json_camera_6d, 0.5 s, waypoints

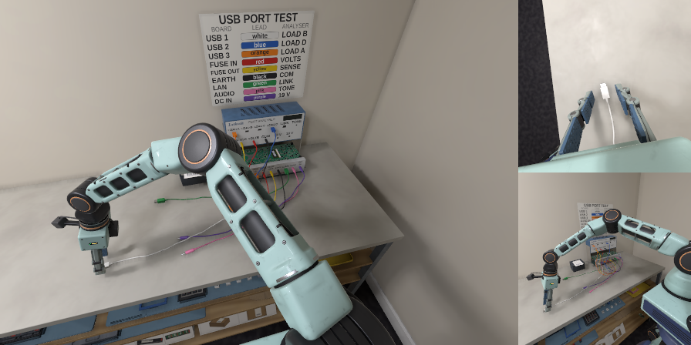R -492 274 690, -30 78 55, -36 -62 69, 50. Base. Camera 1554, 0 -74 -67
{"arm": {"position": [-0.492, 0.274, 0.690], "rotation": [-0.885, -0.010, -0.465, -0.358, -0.624, 0.694], "gripper": 0.050}, "base": [0.000, 0.000, 0.000]}

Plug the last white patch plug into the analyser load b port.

{"arm": {"position": [-0.491, 0.287, 0.702], "rotation": [-0.887, -0.012, -0.462, -0.354, -0.625, 0.696], "gripper": 0.000}, "base": [0.000, 0.000, 0.000]}
